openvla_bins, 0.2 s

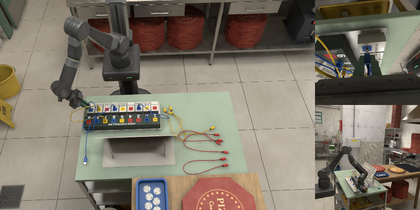R -436 7 1781, 58 46 68, -4 -81 58, 14. Base. Camera 1536, -1 -58 -81

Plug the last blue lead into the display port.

129 129 130 128 128 128 0 128 128 128
